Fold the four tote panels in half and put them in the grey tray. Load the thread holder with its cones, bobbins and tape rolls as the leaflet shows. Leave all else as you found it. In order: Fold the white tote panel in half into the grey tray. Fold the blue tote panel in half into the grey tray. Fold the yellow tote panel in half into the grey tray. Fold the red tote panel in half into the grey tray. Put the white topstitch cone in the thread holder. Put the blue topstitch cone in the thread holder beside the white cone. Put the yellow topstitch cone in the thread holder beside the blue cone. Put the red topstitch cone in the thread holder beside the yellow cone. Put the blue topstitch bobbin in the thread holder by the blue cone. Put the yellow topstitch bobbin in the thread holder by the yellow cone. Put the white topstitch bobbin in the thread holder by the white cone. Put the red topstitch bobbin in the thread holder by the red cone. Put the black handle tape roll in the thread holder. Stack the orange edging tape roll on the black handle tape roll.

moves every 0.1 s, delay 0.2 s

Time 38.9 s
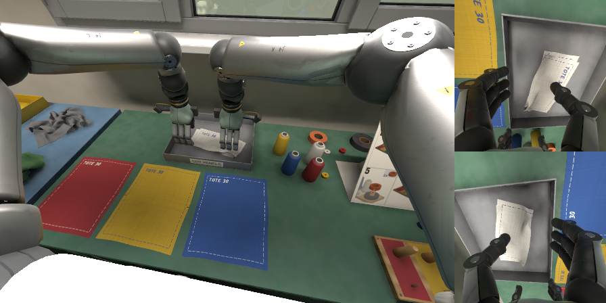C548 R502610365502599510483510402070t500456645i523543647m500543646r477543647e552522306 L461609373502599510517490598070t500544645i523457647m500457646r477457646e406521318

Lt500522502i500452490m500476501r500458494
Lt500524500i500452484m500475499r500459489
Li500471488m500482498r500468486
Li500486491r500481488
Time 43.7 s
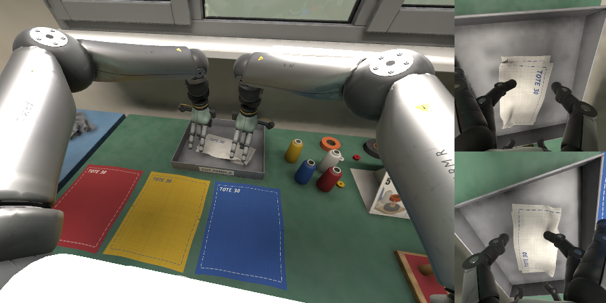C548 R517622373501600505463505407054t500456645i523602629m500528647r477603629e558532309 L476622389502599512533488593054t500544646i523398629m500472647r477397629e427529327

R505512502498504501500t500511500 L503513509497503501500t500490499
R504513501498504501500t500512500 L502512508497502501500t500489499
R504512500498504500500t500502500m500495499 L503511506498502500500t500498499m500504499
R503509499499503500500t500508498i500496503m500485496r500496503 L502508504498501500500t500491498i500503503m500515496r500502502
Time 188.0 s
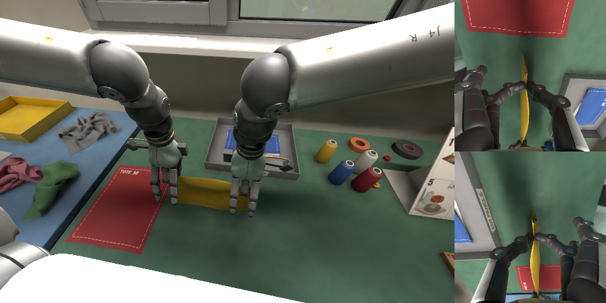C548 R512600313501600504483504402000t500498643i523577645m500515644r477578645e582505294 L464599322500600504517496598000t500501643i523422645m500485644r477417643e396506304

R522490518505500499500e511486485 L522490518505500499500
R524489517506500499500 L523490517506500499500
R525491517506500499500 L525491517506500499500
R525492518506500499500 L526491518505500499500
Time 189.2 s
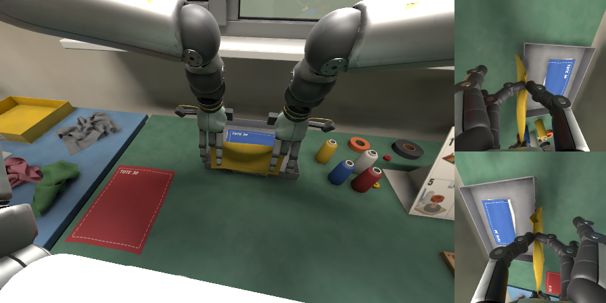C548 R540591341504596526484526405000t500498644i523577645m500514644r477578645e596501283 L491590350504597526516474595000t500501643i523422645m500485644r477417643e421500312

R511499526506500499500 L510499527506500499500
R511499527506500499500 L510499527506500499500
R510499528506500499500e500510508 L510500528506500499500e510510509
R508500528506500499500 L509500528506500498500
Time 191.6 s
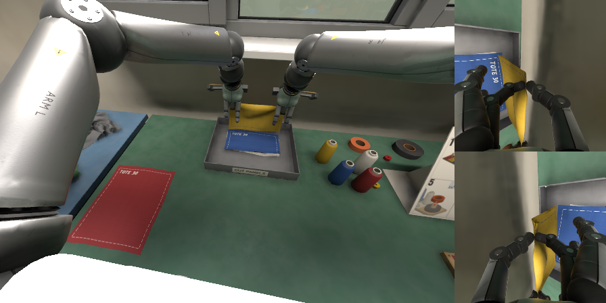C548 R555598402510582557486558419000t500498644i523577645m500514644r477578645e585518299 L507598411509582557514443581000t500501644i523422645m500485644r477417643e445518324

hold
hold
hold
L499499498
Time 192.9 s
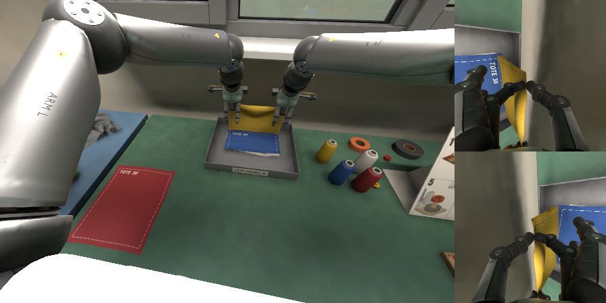C548 R555601403510582556486557419000t500498644i523577645m500514644r477578645e584519300 L506600412509582556514443581000t500501644i523422645m500485644r477417643e445519325

R498510491495500501500 L498510491496500501500
R498509487495500501500 L498509487495500501500
R498510485495500501500 L498509485495500501500
R498510485495500501500 L497510484495500501500
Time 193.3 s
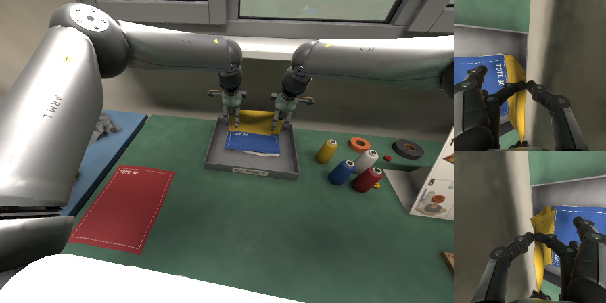C548 R554606400509586551485551416000t500498644i523577645m500514644r477578645e584521301 L506605409509586551515448584000t500501644i523422645m500485644r477417643e445521325

R497510485495500501500 L497510485495500501500
R497510486495500500500 L497510487495500501500
R498510487495500500500 L498510487495500501500
R498510488495500501500 L498510487495500501500
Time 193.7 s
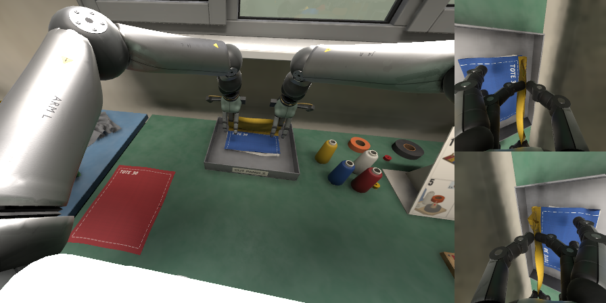C548 R553611394508589544485545412000t500498644i523577645m500514644r477578645e585522301 L505610403508589544515455588000t500501644i523422645m500485644r477417643e444522326

R498510488496500501500 L498511488496500500500
R498511488496500501500 L498511488496500500500m500528486
R498511488495500501500 L497510488495500501500
R498510487495500501500e496503503 L497510487495500501500
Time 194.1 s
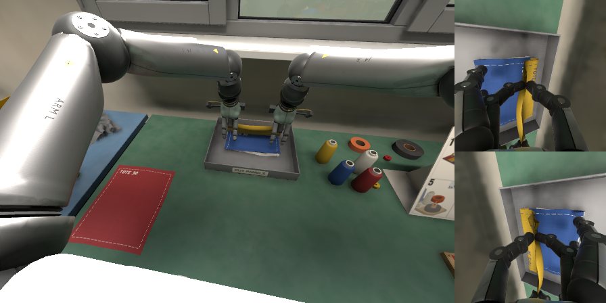C548 R552616389507592538484539409000t500498644i523577645m500514644r477578645e585524301 L504615398507592538516461591000t500501644i523422645m500485644r477417643e443524327

R498510487496500501500 L498511487496500501500
R498510488496500500500 L498510488496500501500
R498511487495500500500 L498510488495500501500
R498510488495500501500 L498510488495500501500
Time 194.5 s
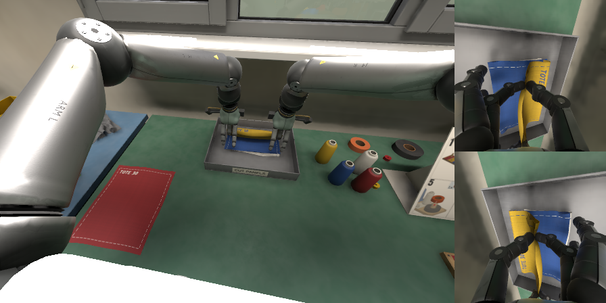C548 R552621384506595532484532407000t500498644i523577645m500514644r477578645e585525302 L503620392506595532516468593000t500501644i523422645m500485644r477417643e443526327

R498510488495500501500 L498510487495500501500
R498510487495500501500 L498510487495500501500
R497509487496500501500 L497509487496500500500e503503501
R498508487497500501500 L497508487497500500500
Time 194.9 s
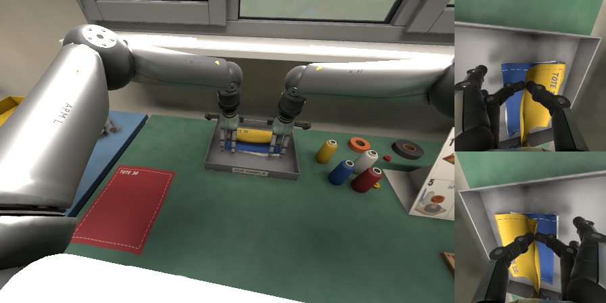C548 R551626378504597524484525404000t500498644i523577645m500514644r477578645e585527302 L502625387504597524517475595000t500501644i523422645m500485644r477417643e443528328

R498506488497500500500 L497506488497499500500
R499504491 L499504491
R499503493499500500500 L499503493499500500500
hold
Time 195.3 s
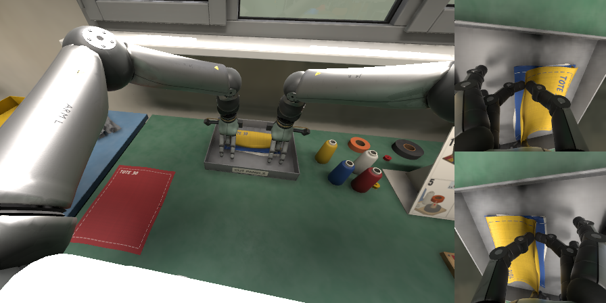C548 R550629374504598520483521404000t500498644i523577645m500514644r477578645e586528303 L501629383504598521516479596000t500501644i523422645m500485644r477417643e442528328

hold
hold
Rt500518489i500501500m500473487r500501500 L500499499500500501500t500482488i500499500m500527487r500492495
R500499499501500500500t500506495i500508497m500483494r500508496 Lt500494495i500491496m500517494r500493496
R500499498t500487500i500519490m500500501r500514492 L500500498t500513500i500486492m500501500r500488492
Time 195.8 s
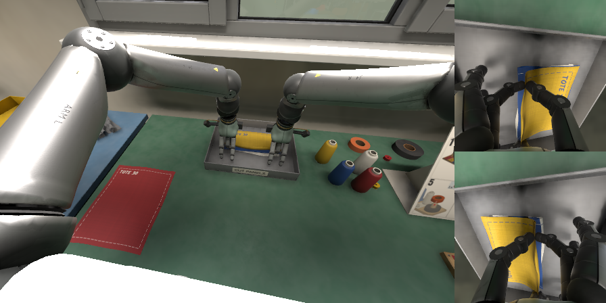C548 R550630373504598520483520403000t500498644i523577645m500514644r477578645e587528302 L501629382504598520516480597000t500501644i523422645m500485644r477416643e443528328

Rt500480501i500518489m500510502r500521487 Lt500520501i500480487m500491502r500486489
R499499498499500500500t500476501i500514490m500513502r500516489 L499499498t500524501i500482487m500487503
R499499498498500501500t500482501i500509493m500511502r500512491 L499498498499500500500m500489502r500492493
R499499498497500501500t500490501i500507494 L499498498497500501500t500510500m500495501
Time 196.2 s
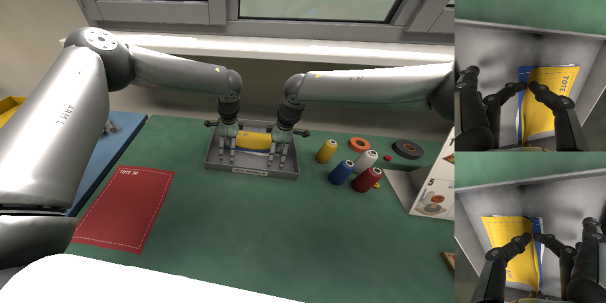C548 R550630373504598520483521404013t500487644i523594636m500517645r477595636e587528302 L501629382503598520517480597012t500513644i523406636m500483645r477403634e443528328

R500498497496500501500t500497500 L500498497496500501500t500504500
R500498497496500501500 L500498497495500501500
R500497498496500501500i500504497r500502498 L500497498495500500500
R500496498495500500500i500504496 L499496499496500501500
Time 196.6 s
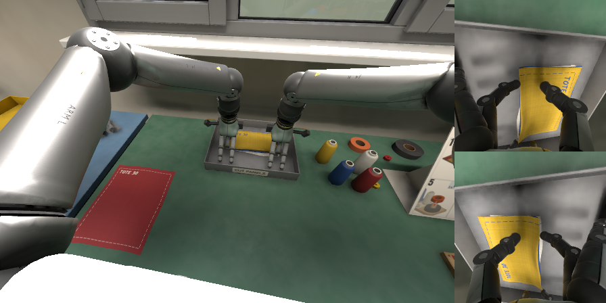C548 R549629372502599515483515403033t500474645i523600632m500525647r477601631e586528303 L501629381502599515517484597033t500526645i523398629m500475647r477398629e445528328

R500494498495500500500r500502498 L499495498496500501500
R499491498496500501500i500501499 L499491498496500501500
R500487498496500501500 L499487498496500501500
R500482498496500500500 L500482497496500500500
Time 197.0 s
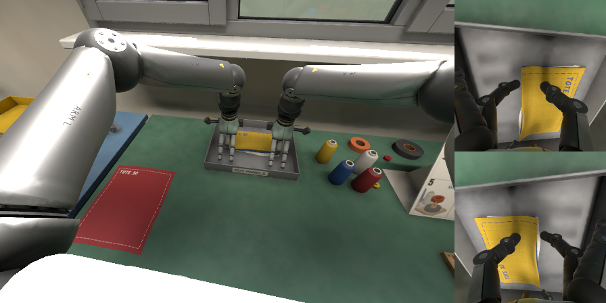C548 R550628371501600508483508402033t500474645i523602629m500525647r477601631e583528304 L501627380501600508517491598033t500526645i523398629m500475647r477398629e448528328

R499478496497500500500 L499478496497500500500
R497474492 L498474493
R497473488 L497473489
R495473483 L494473483
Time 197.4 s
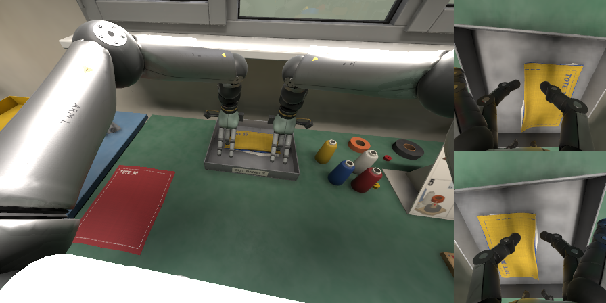C548 R549620370501600504483504402033t500474645i523603629m500525647r477601631e582523302 L501619379501600503517496598033t500526645i523398629m500475647r477398629e448523326

R492477479 L492477479
R491484480e505487492 L491484480
R492491483 L492491483
R495496490 L495496490
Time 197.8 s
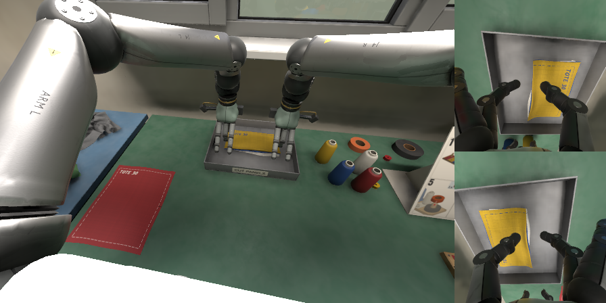C548 R547609363500600504483504402033t500474645i523603629m500525647r477601631e585516298 L498609372501600504517496598033t500526645i523398629m500475647r477398629e440516324

hold
hold
hold
hold
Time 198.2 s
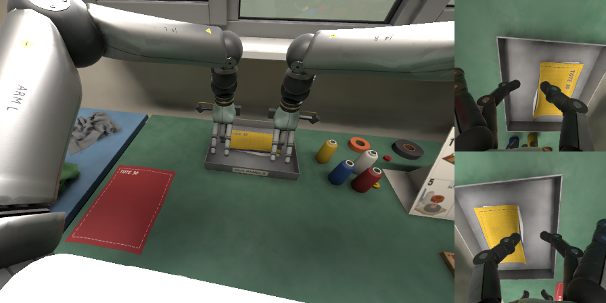C548 R545608360501600504483504402033t500474645i523603629m500525647r477601631e586515298 L497607369501600504517496598033t500526645i523398629m500475647r477398629e438515323

B499504500
B498515500
L498499499 B497531500
B495544499
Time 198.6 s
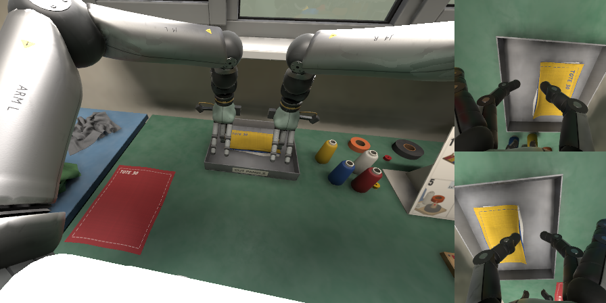C548 R545608360500600503483503402033t500474645i523603629m500525647r477601631e584515298 L496607369500600503517497598033t500526645i523398629m500475647r477398629e436515324

R493498500 B494552499
B494554500
B494549500
B495538500
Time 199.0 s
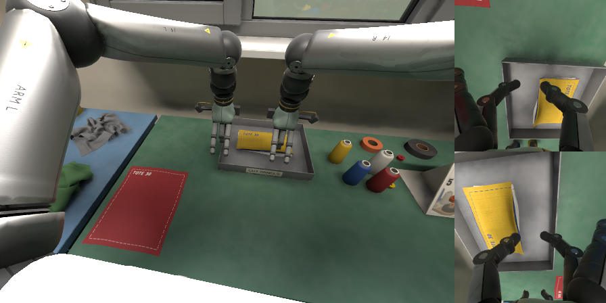C548 R544608360501600503483503401033t500474645i523603629m500525647r477601631e583515298 L496607369501600503517497598033t500526645i523398629m500475647r477398629e435515324

B498523500
hold
hold
hold
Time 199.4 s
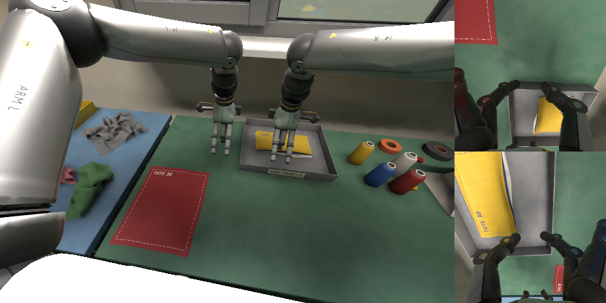C548 R546607360501600503483504402033t500474645i523603629m500525647r477601631e588515298 L498607369501600503517496598033t500526645i523398629m500475647r477398629e440516324

hold
hold
hold
hold
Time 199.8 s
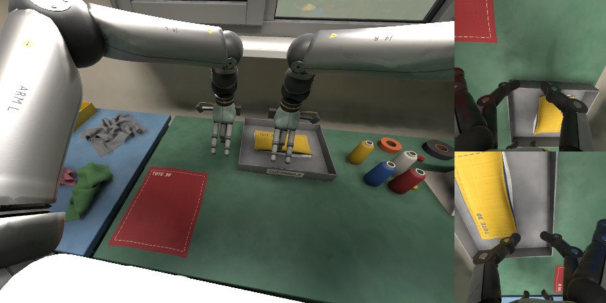C548 R545608360500600503483503402033t500474645i523603629m500525647r477601631e585515298 L496607369500600503517497598033t500526645i523398629m500475647r477398629e437515323

hold
hold
hold
R494499495 L494499495
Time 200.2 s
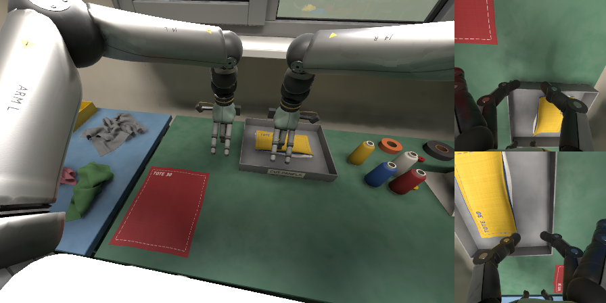C548 R545608360501600503483503402033t500474645i523603629m500525647r477601631e586515298 L496607369501600503517497598033t500526645i523398629m500475647r477398629e438515323

R487499491 L487499491
R479499488 L479499487
R474499485 L474499484499500500500
R470500481499500500500 L470500481
